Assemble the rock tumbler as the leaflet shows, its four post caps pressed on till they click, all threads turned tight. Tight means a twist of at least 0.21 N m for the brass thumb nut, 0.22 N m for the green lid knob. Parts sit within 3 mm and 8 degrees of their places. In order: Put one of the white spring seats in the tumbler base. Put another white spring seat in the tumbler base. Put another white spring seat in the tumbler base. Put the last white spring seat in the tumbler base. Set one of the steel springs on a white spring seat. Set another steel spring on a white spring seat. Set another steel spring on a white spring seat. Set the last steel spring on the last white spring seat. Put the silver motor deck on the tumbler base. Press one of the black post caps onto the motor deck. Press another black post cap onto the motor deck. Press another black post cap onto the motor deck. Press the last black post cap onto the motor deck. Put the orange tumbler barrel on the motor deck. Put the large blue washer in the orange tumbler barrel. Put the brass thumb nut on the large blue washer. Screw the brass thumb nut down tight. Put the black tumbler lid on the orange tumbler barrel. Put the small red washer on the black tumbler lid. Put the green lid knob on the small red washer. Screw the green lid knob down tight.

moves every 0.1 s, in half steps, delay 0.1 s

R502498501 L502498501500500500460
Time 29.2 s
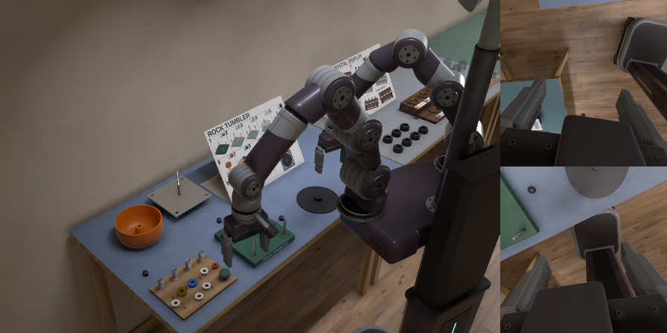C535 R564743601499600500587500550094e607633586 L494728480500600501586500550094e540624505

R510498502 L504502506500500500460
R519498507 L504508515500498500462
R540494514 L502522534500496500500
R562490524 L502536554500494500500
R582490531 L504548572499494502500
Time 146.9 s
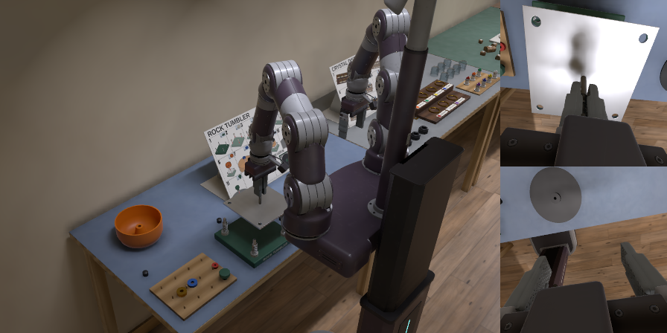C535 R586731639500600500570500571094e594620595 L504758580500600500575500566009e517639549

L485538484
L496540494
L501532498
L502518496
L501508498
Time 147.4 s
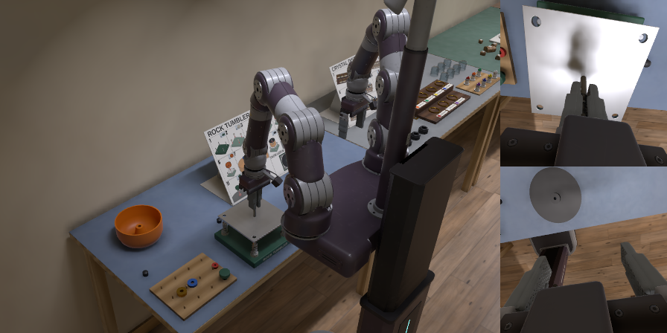C535 R586731639500600500570500571094e594620595 L501769578500600500575500566009e511647553

L502506496
hold
hold
hold
hold
L502500496
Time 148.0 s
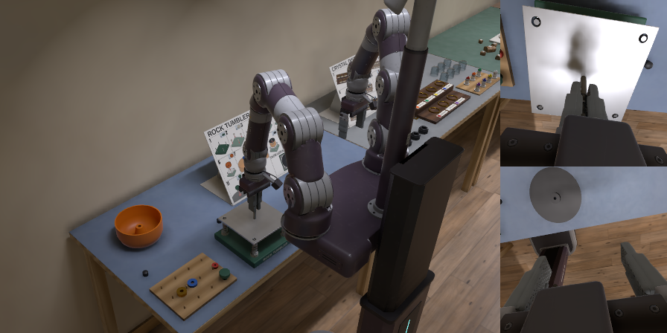C535 R586731639500600500570500571094e594620595 L501771577500600500575500566009e511648554

L502506496
L501508498
L501512498500500500521
L501506498
L502502496
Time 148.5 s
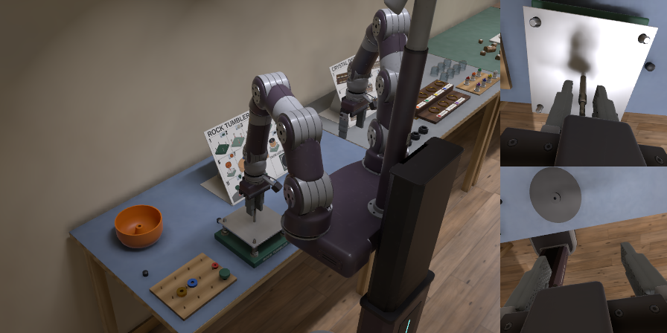C535 R586731639500600500570500571094e594620595 L501774577500600500575500566030e510650556

hold
hold
hold
L502486496
L502472496
L500448496
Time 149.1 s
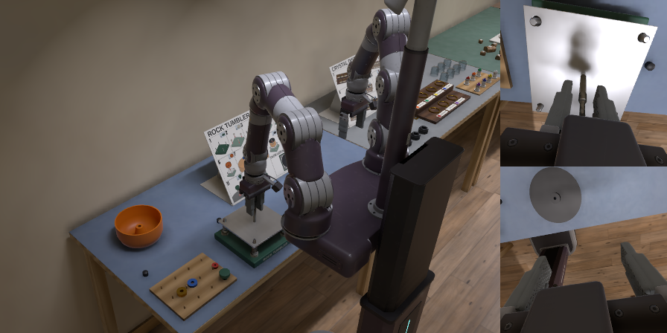C535 R586731639500600500570500571094e594620596 L501772577500600500575500566030e511648554

L500428496
L500414496
L501414498
L505434503
L511460509
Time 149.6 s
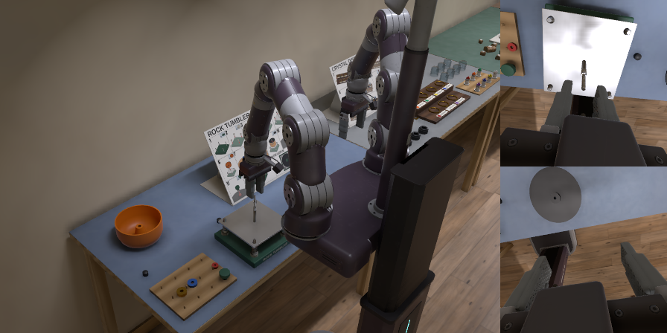C535 R586731639500600500570500571094e594620596 L501752578500600500575500566030e516635544

L523490522
L537512539
L550530554
L560538565
L563546569
